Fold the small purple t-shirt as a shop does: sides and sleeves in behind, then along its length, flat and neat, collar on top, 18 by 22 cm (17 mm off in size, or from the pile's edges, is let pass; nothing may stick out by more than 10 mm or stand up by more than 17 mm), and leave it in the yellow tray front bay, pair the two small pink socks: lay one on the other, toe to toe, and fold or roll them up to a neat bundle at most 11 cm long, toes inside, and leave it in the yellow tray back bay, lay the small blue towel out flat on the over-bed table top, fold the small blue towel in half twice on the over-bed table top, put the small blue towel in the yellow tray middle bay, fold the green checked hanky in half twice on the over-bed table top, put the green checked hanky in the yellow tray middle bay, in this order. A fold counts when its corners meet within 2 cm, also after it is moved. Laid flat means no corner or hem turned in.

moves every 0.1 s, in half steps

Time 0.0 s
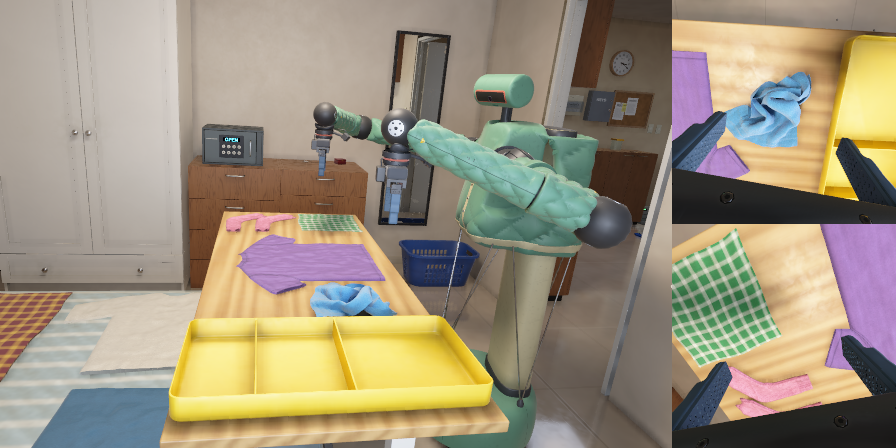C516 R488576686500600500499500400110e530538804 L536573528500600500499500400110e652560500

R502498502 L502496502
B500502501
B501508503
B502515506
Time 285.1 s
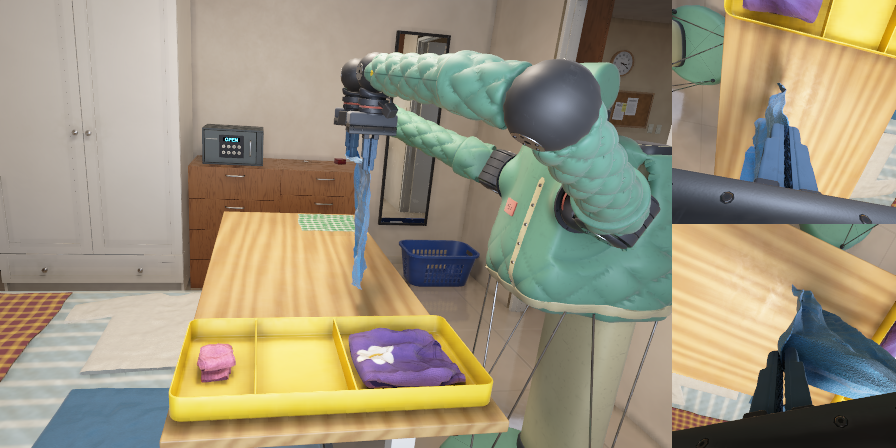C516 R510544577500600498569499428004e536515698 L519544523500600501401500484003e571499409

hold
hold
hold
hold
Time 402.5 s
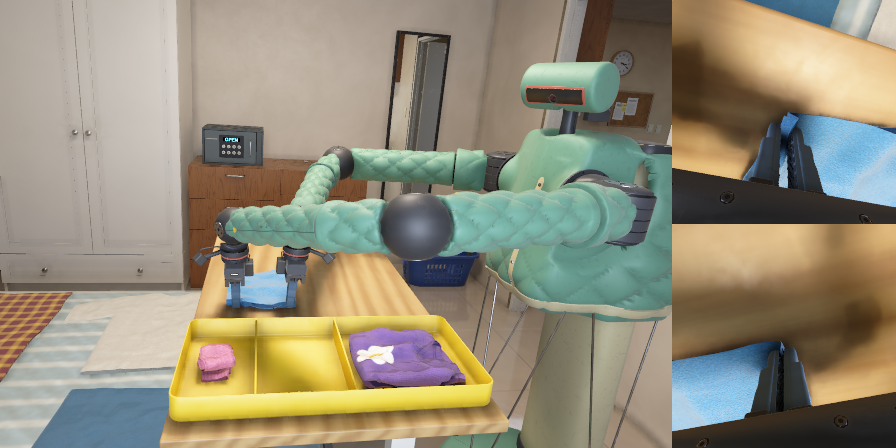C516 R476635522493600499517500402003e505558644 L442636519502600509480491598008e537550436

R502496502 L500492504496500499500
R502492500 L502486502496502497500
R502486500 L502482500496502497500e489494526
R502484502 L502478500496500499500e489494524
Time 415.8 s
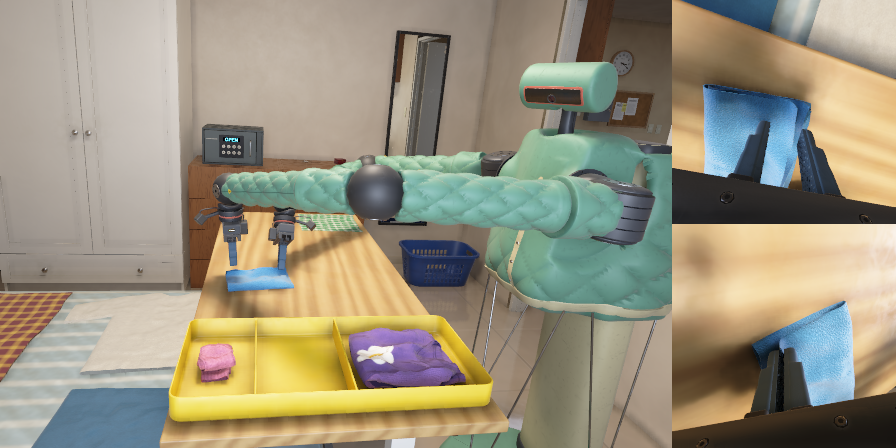C516 R464633575502586450525451417003e536571705 L430625563504600505474496597021e524547478

L491526505507498507500
L496522502505500505500
L500522500e497528521
L502520498e495524525
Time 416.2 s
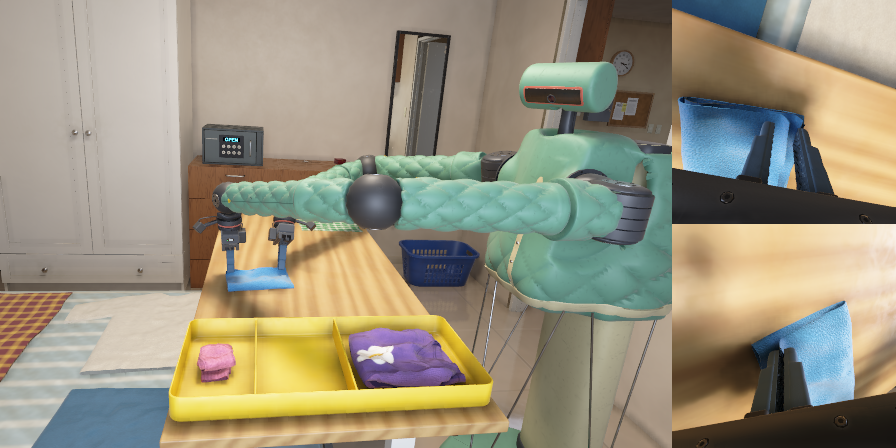C516 R464633575502586450525451417003e536571705 L428631564501600509474492596021e524551478

L502516498
L502512500
L502506500
L504504498
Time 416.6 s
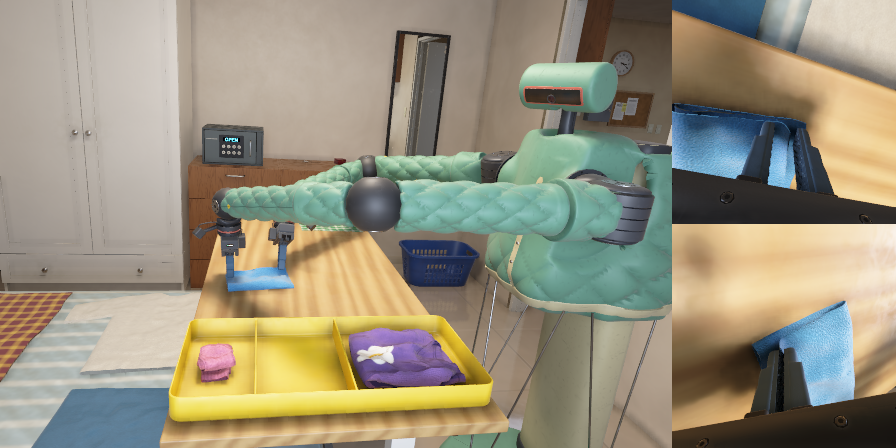C516 R464633575502586450525451417003e536571705 L428635564501600509474492596021e524553478

hold
hold
hold
hold
L504496498500500502497
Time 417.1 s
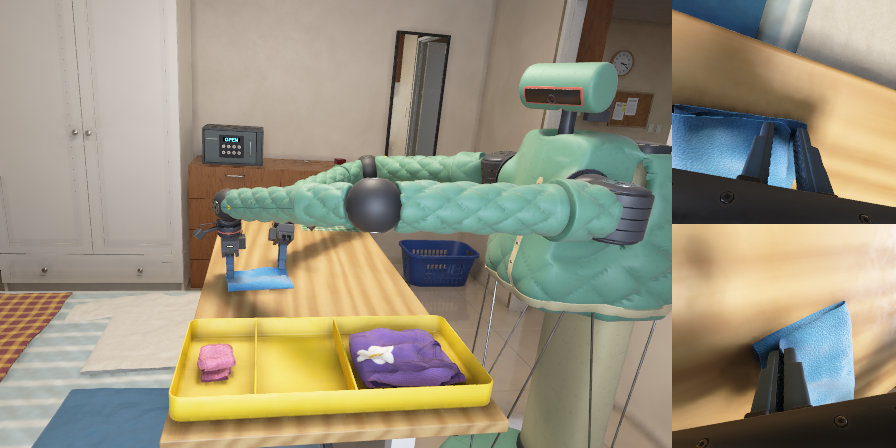C516 R464633575502586450525451417003e536571705 L428635564501600509474492596020e524553478

hold
L503496496500500500497
L501498494
L501498494500500500497
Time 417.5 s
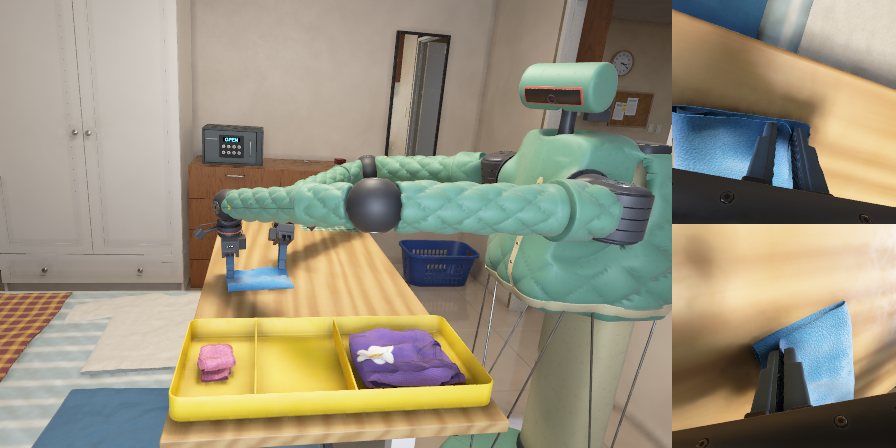C516 R464633575502586450525451417003e536571705 L428635563501600509474492596012e524553478

L503496494
L503496494500500500497
hold
L504498498500500500497
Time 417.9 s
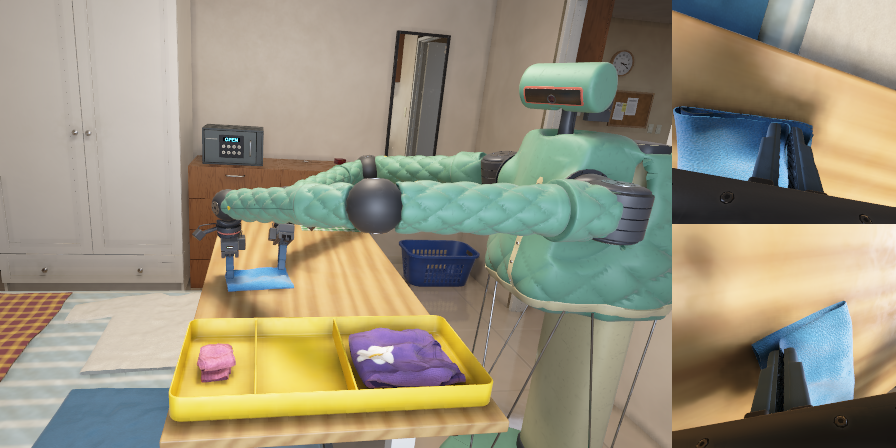C516 R464633575502586450525451417003e536571705 L428635562501600509474492596003e524553477

hold
L504496498500500502497
hold
hold
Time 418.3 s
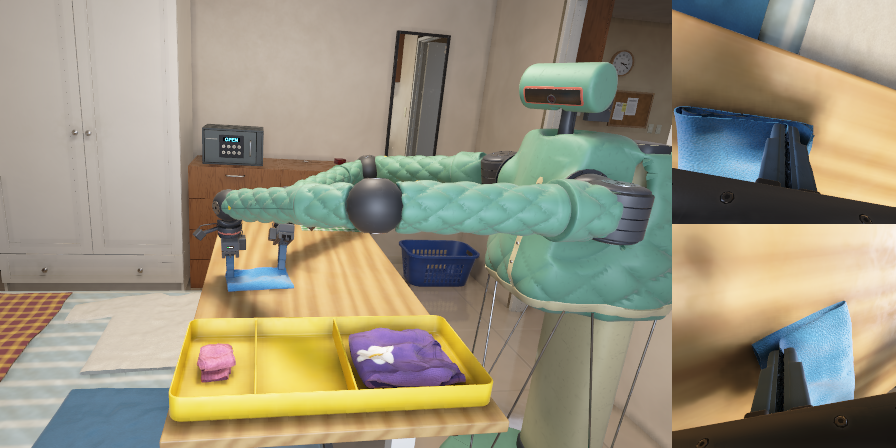C516 R464633575502586450525451417003e536571705 L429635562500600509474492596002e524553476

L502496500502500500507
hold
L502498500500500500500
hold
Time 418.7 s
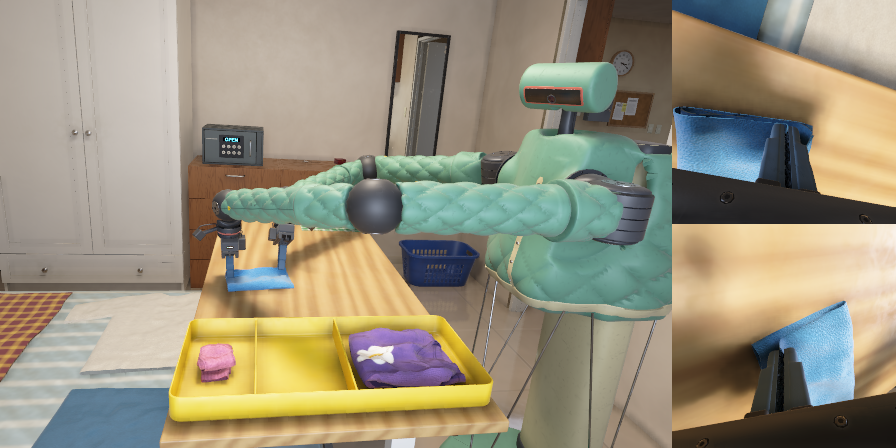C516 R464633575502586450525451417003e536571705 L429636562501600509474491596002e524553476

hold
L504496498
hold
hold
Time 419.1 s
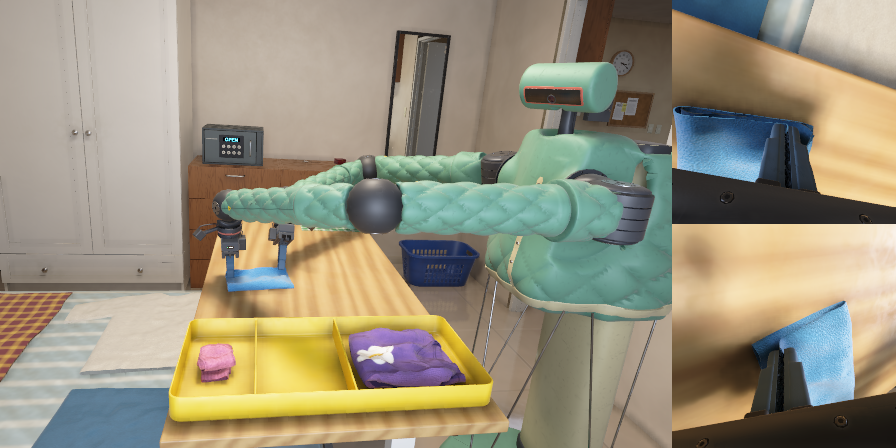C516 R464633575502586450525451417003e536571705 L429635562500600509474491596002e524553476

L502496498498500498500
L502494498496500497500
L504492498491500495500
L503490496487500496500
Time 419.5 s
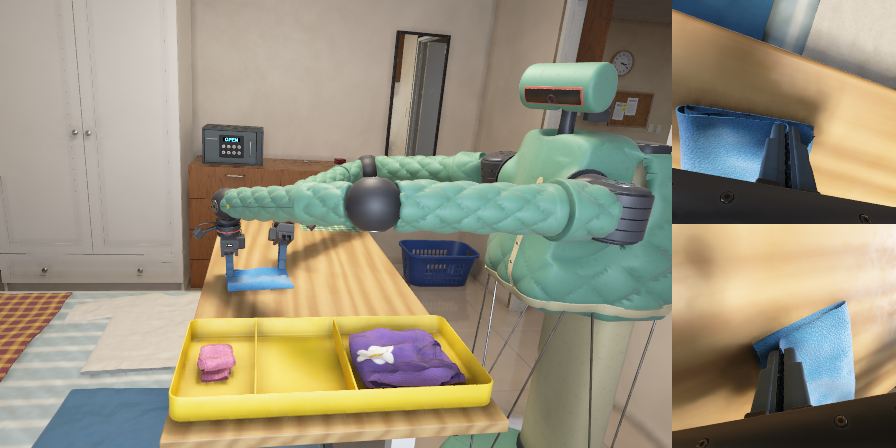C516 R464633575502586450525451417003e536571705 L429635562503600504474497597002e524553479

L505488495481502492500
L505486493477502491500
Re493506491 L505486491473502491500e495500585
L507486489473502493500
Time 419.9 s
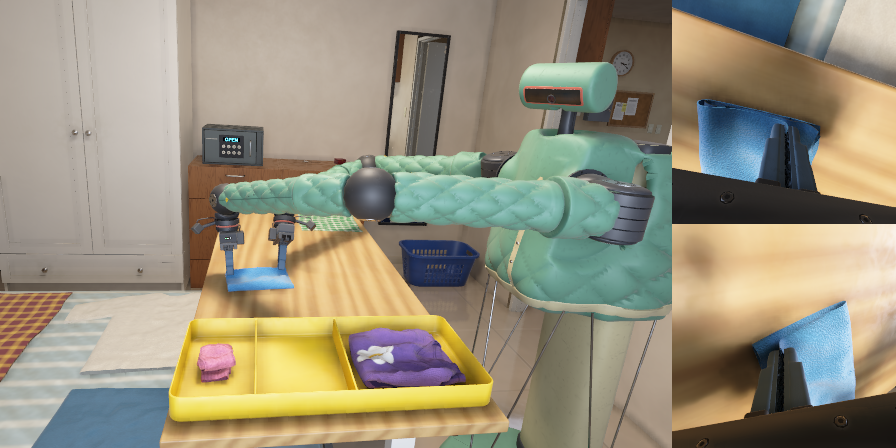C516 R464633575502586450525451417003e536571705 L429633561510599487476515596002e523550489

L509482489473502495500
L508482487473500495500
L508482485473502497500
L510484487471502498500
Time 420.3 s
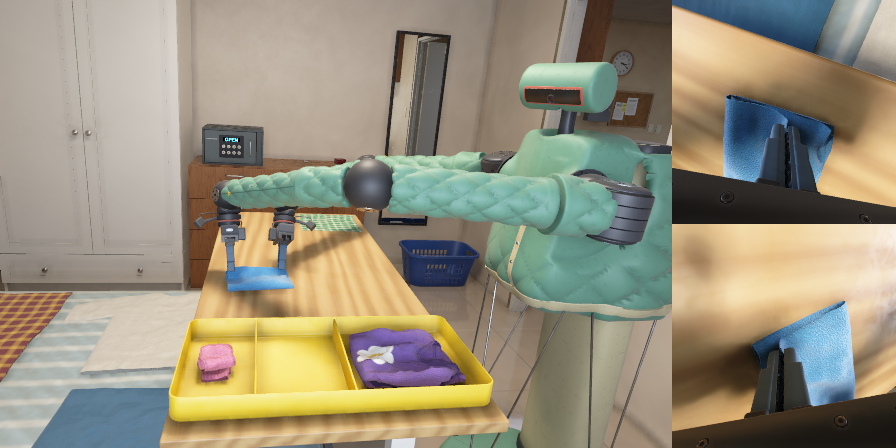C516 R464633575502586450525451417003e536571705 L430630558512594467478535591002e523547499

L510486485473502497500
L512486486473502495500
L512486484473502495500
L512486484473502497500e503522570
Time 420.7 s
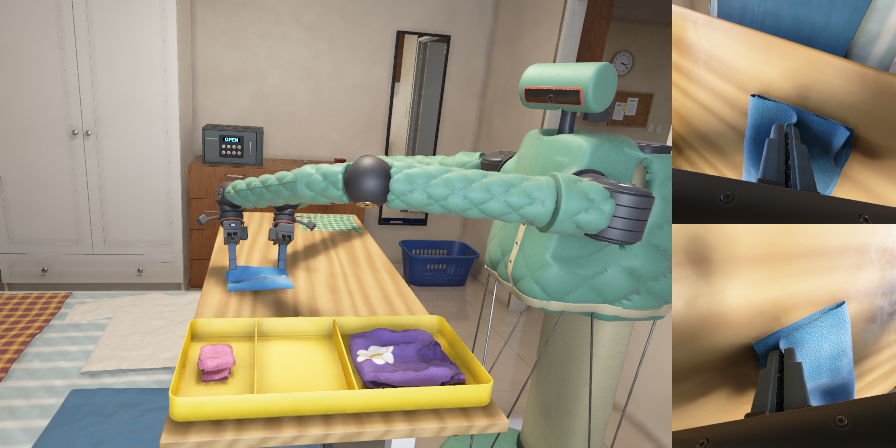C516 R464633575502586450525451417003e536571705 L432628555515585449480553582002e523547507

L514486482473502497500e507522570
Re495510493 L513490490475502497500
L500508512490500497500
R502494498500500500490 L484520536506500501500
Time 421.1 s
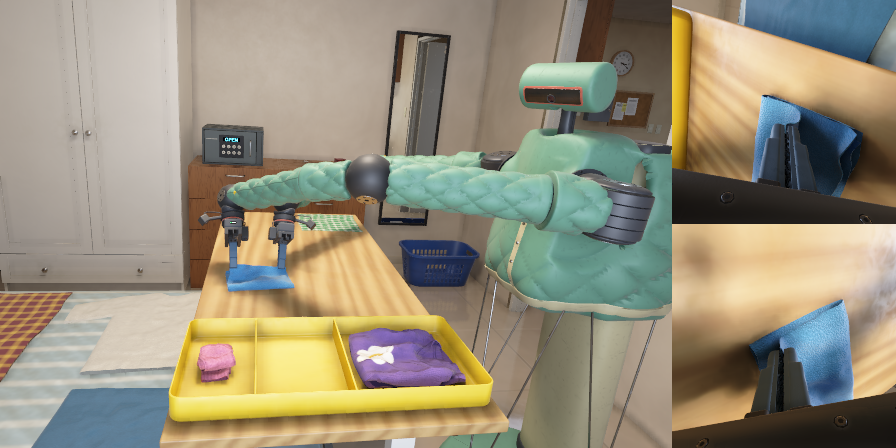C516 R464632575502586450525451417003e536571705 L432628556516578439482563576002e524547517

L485536540514500502500
L486526534514500502500
L493516525510500503500
L500508514506500503500
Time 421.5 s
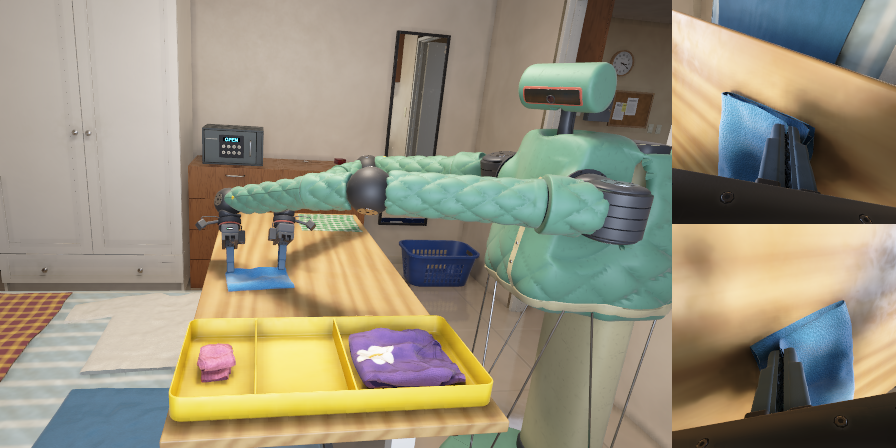C516 R464633575502586450525451417003e536571705 L428633564515583446481556581002e525556525

hold
hold
hold
hold
L506496497500500500514
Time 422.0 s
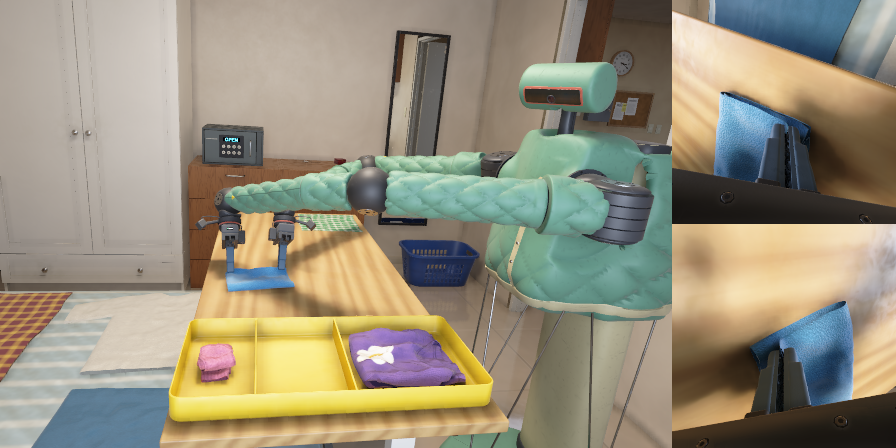C516 R464632575502586450525451417003e536571705 L428633564514584447480555581002e525556526

L506494497
L506492499
L506490501502500500500
L506486503504500501500
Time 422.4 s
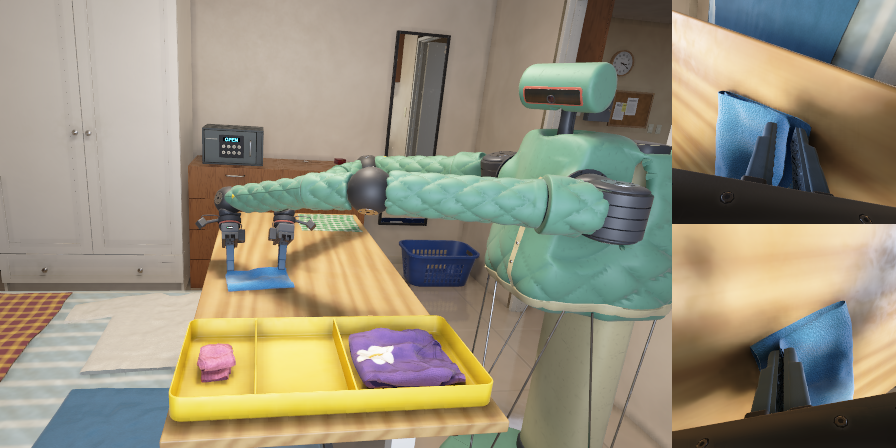C516 R464632575502586450525451417003e536571705 L428633565515584448481554582016e526556527

L504480503508498501500
L503474506514498502500
L505474507521498503500
L506472503527498505500
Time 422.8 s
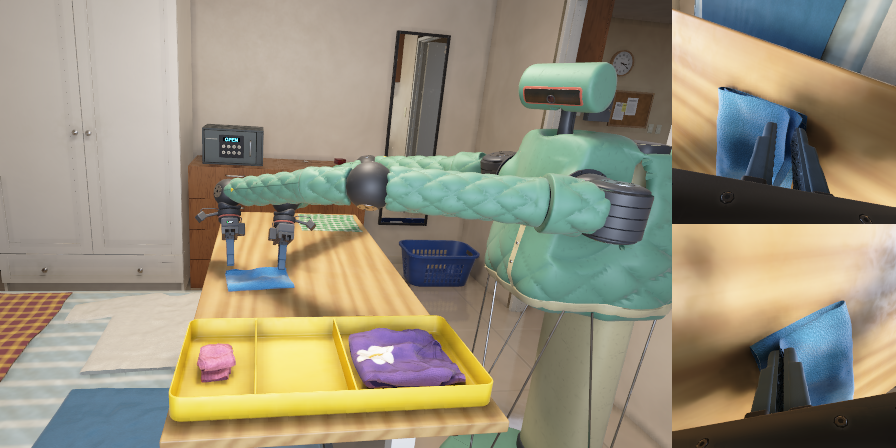C516 R464632575502586450525451417003e536571705 L428628567514589456479546586016e524551520

L508470499531498506500
L511474493533498506500
L515482488533498504500e496500432
R502498500 L516486484531498504500e499502430
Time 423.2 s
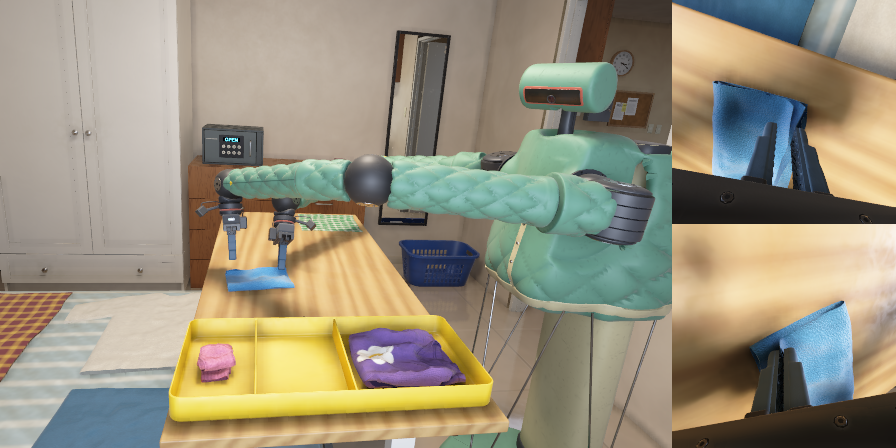C516 R464632575502586450525451417003e536571705 L430623566510597478476524594016e523545500

L516490480529498504500e498510436
L514496480525498503500
L512496480520498501500
L510498485516498502500
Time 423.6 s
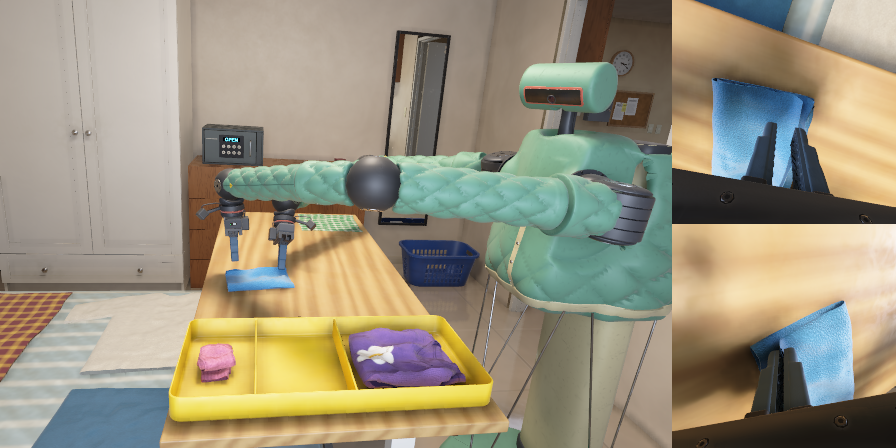C516 R464632575502586450525451417003e536571705 L432623563508600496475506597016e524544483

L506498487510500503500
L505498493506500501500
hold
hold
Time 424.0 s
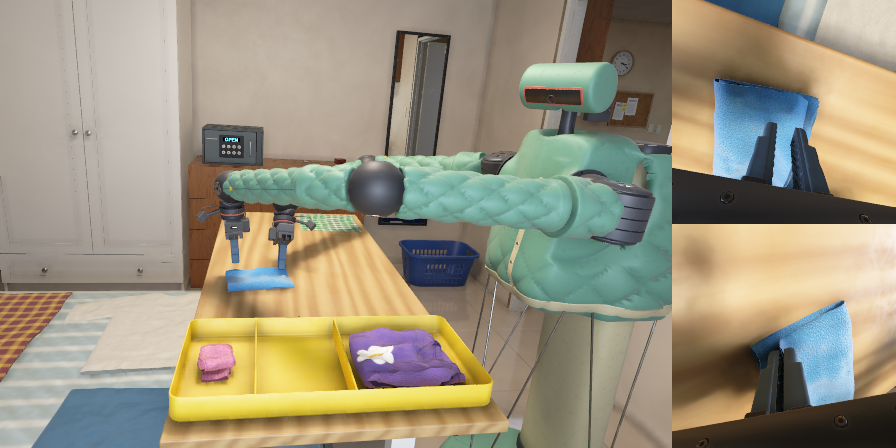C516 R464632575502586450525451417003e536571705 L433623561507600502474500597016e524545478

L503496494500500500484
L504496487
L505498475
L508502465500500502500e501512490
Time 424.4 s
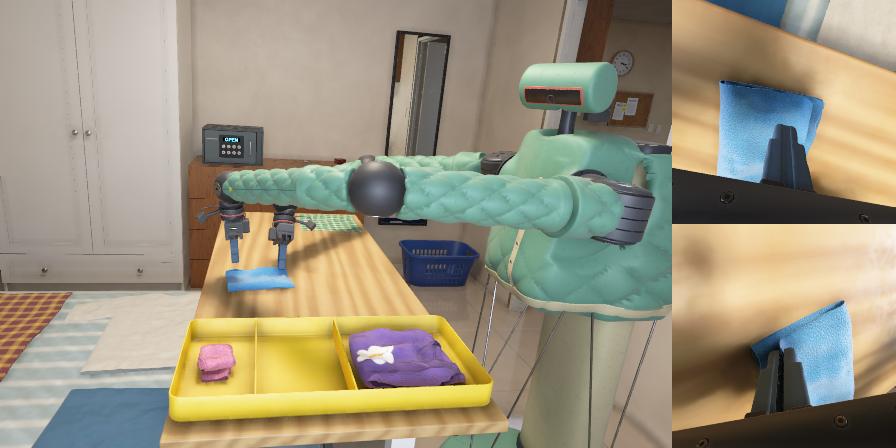C516 R464632575502586450525451417003e536571705 L433623558507600501474500597000e525545475

L510506450e503510477
L509506444498500502500e505510475
L508510438499500504500e506518467
L509514442e504522471
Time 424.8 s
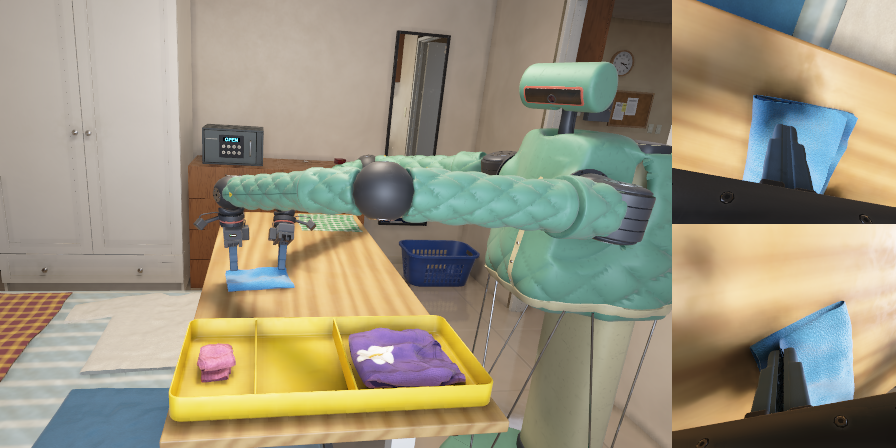C516 R464632575502586450525451417003e536571705 L434625547505600501474500597000e527543465

L506520455500500502500e504520483
L505522473
L504518487
L503512496
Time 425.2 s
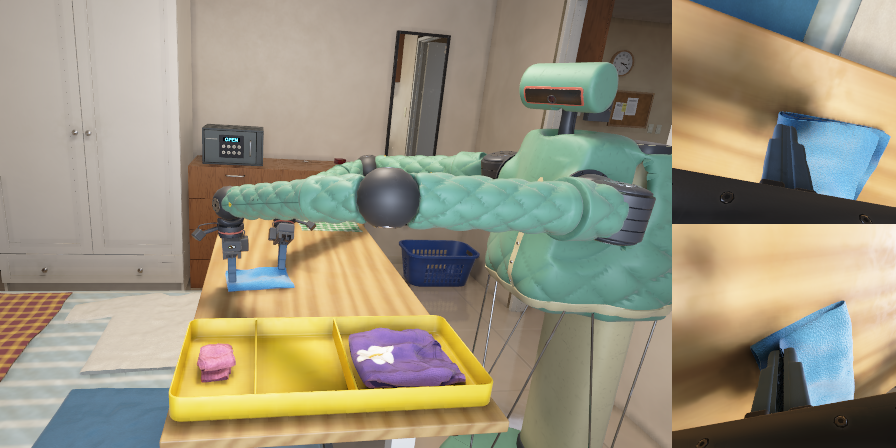C516 R464632575502586450525451417003e536571705 L435630541504600501474500597000e528545460

hold
L504498498
hold
hold
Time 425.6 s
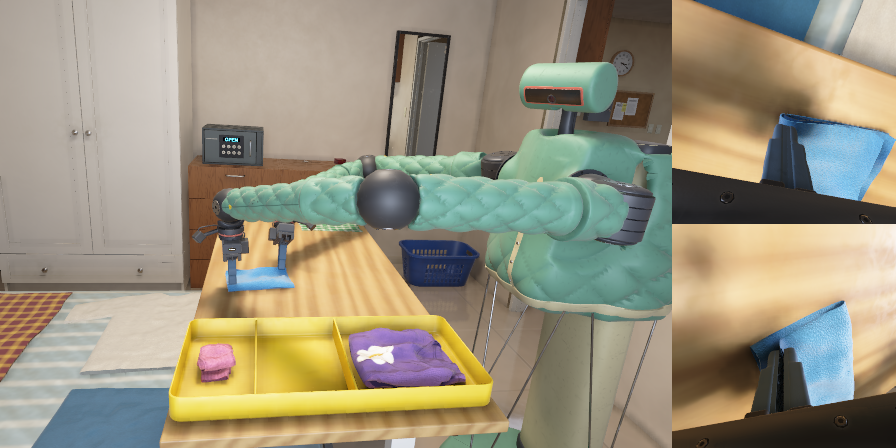C516 R464632575502586450525451417003e536571705 L435631540504600501474500597000e528546460

hold
hold
L502496500
hold
L502496500
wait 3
L502502500500500502500
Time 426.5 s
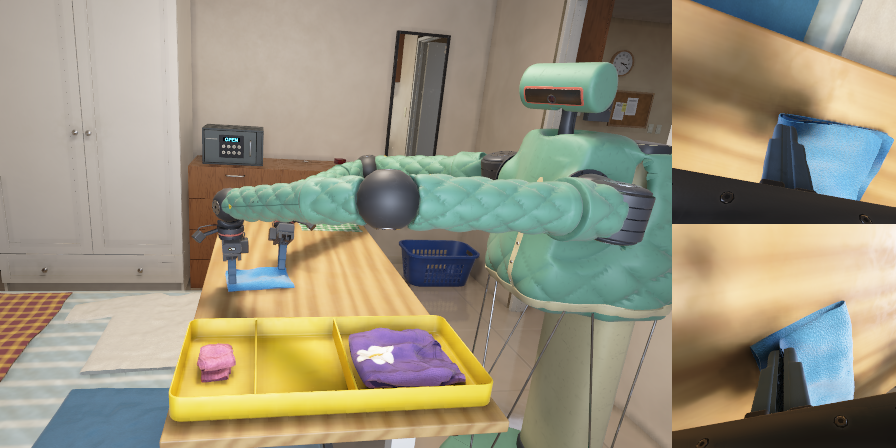C516 R464632575502586450525451417003e536571705 L435631541504600501474500597000e528546460

L502506500499500504500
L502506500
L502504502
L501504506
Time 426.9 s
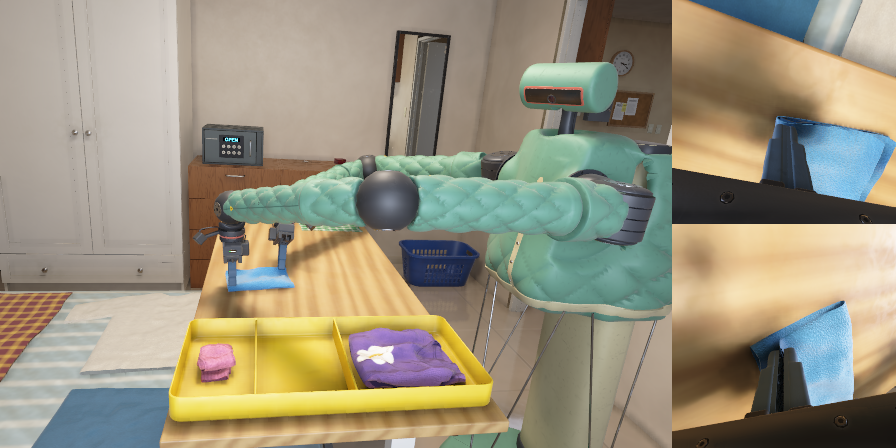C516 R464632575502586450525451417003e536571705 L435633541502600500474500597000e528546460

L501504508
L501504510
L499506510
L499506508
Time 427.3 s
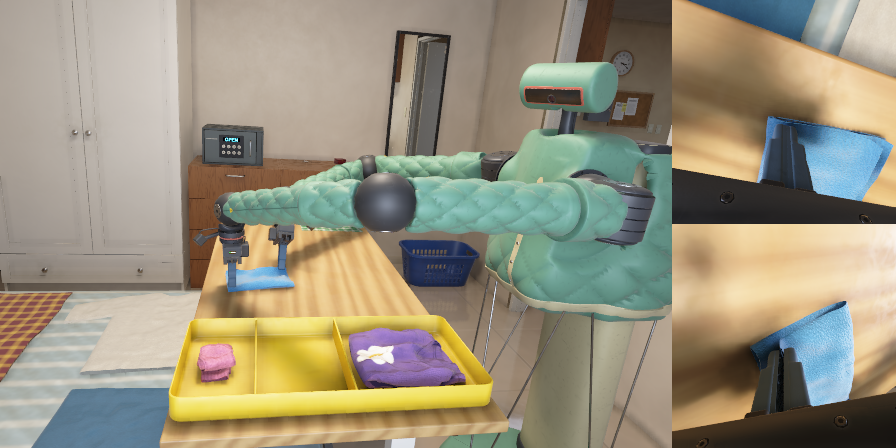C516 R464632575502586450525451417003e536571705 L434635544502600500474501597000e527548462

L501504506
L502502504
L502500502
L502500500
L502498500
